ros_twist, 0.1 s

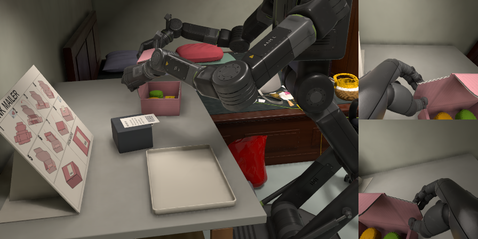R 563 -319 955, 6 78 -62, 100 -9 0, 23, tips 15 28 124, 23 66 125, 6 65 125, -10 41 66, -22 39 60. L 565 -19 954, 7 -78 -62, -100 -9 0, 20, tips 15 -30 125, 24 -65 126, 6 -66 125, -10 -40 66, -21 -39 59. Base. Camera 354 1215 1333, 5 -92 -40, -100 -4 -3

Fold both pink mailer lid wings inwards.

right_twist: {linear: {x: 0.000, y: 0.000, z: 0.000}, angular: {x: 0.00, y: 0.00, z: 0.00}}
right_gripper: {position: 0.016}
right_thumb: {thumb_x: 0.000, thumb_y: 0.019, thumb_z: 0.000}
right_index: {index_x: 0.000, index_y: -0.015, index_z: 0.000}
right_middle: {middle_x: 0.000, middle_y: -0.017, middle_z: 0.000}
right_ring: {ring_x: 0.000, ring_y: 0.000, ring_z: 0.000}
right_little: {little_x: 0.000, little_y: 0.000, little_z: 0.000}
left_twist: {linear: {x: 0.000, y: 0.000, z: 0.000}, angular: {x: 0.00, y: 0.00, z: 0.00}}
left_gripper: {position: 0.011}
left_thumb: {thumb_x: 0.000, thumb_y: -0.010, thumb_z: 0.000}
left_index: {index_x: 0.000, index_y: 0.020, index_z: 0.000}
left_middle: {middle_x: 0.000, middle_y: 0.017, middle_z: 0.000}
left_ring: {ring_x: 0.000, ring_y: 0.000, ring_z: 0.000}
left_little: {little_x: 0.000, little_y: 0.000, little_z: 0.000}
cmd_vel: {linear: {x: 0.000, y: 0.000}, angular: {z: 0.00}}
